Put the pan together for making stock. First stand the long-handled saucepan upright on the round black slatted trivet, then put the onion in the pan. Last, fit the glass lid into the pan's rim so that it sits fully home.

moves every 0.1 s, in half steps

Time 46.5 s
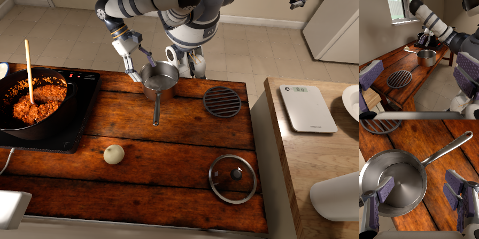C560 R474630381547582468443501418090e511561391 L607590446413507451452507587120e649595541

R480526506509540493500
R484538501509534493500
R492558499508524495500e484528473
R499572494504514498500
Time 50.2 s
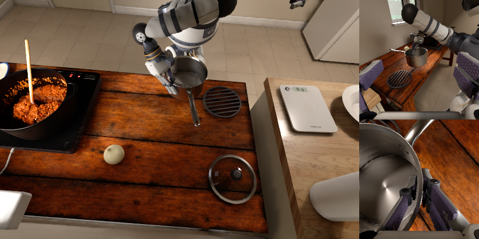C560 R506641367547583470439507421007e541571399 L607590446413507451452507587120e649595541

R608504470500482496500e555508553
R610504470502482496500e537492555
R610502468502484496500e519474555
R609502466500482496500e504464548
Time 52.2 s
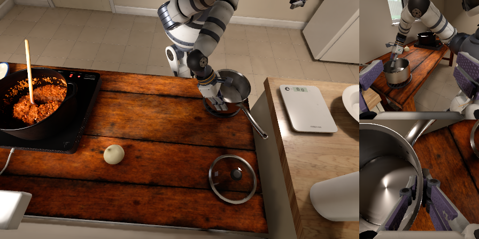C560 R553647354554583483460507409007e546563415 L608590446413507451452507587120e649595541

R498534504502500502500e495502486
R498524502498500502540e499504492
R498514502500500502540
R498506502502500500540
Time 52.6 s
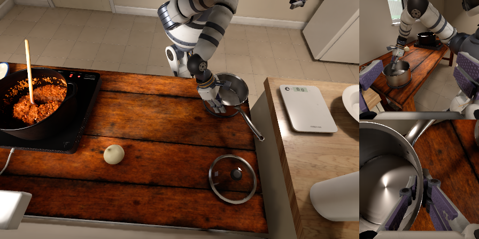C560 R552652354553583482460506409012e546563413 L607590446413507451452507587120e649595541

R500502502502500500540
R500500500500500500529
hold
R500500500
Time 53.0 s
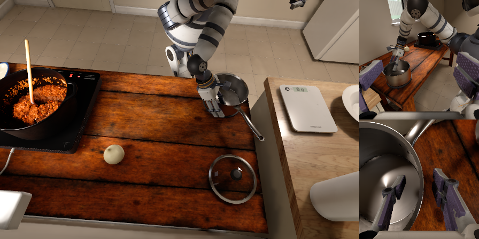C560 R552652354553583482460506409050e546564413 L608590446413507451452507587120e649595541

hold
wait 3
R498476502
R494450503502500498500
R490420503
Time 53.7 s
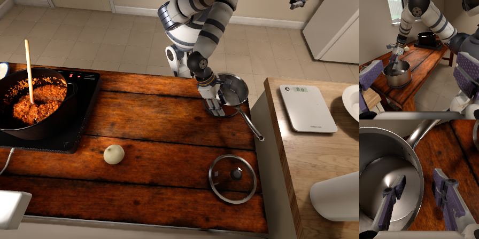C560 R552647354553583482460506409050e545561415 L608590446413507451452507587120e649595541

R482408502502502498500e481464538
R461408493500510498500e477466532
R436426482500520498500e473472514
R413456468498530498500
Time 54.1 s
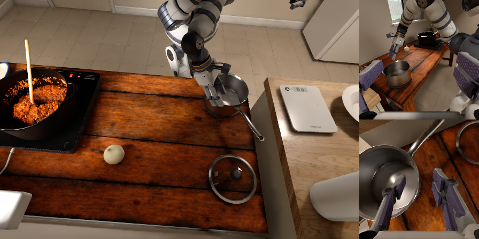C560 R545631353553582479454507412050e540555421 L608590447413507451452507587120e649595541

R400482459498536498540
R394500457496538500540e471496468
R392500458496540502540e489512463
R392502458496542502540e494518458
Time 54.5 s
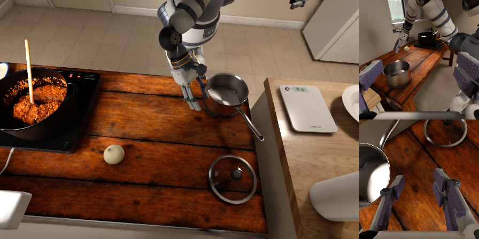C560 R524628345546581465433506426063e534553415 L608590446413507451452507587120e649595541

R392502456496542502540e497526450
R392506456496540502533e487522449
R392508458496540502500e478518452
R390510458494542503500e466514455
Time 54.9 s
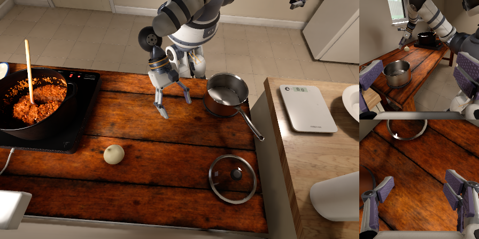C560 R503629337535581452416504446095e531557405 L608590446413507451452507587120e649594541

R390514458494542503500e464514457
R390516456496542504500e462518455
R392516458496540504500e460520455
R390520458494540503500e462524455
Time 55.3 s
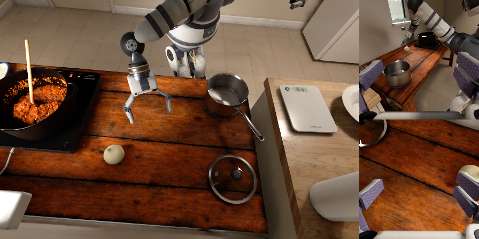C560 R482632329519580443404502471120e523560396 L608590446413507451452508587120e649595541

R390524460494540503500
R390528460494542503500
R394528459494540503500
R404534458494536503500e460542457
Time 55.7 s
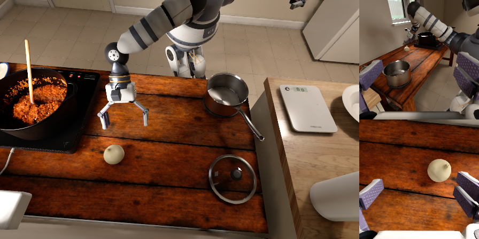C560 R461637321503578438400501497120e513566388 L608590446413507451452507587120e649595541

R418542457496530504500e466548459
R444554461498522504500e465538469
R469558465498512502500e472536474
R486550473e480532480
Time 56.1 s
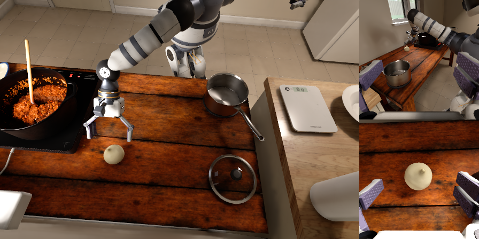C560 R449646313493578438401501511120e505574381 L608590446413507451452507587120e649595541

R492538481e489526485
R497522490498502502500e497514492
R500508496e500500500
Re500496502
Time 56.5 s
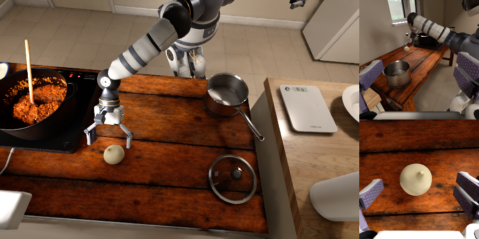C560 R448651311492577437401500513120e504577379 L607590446413507451452508587120e649594541

hold
hold
R501514492500500500481
R503530486
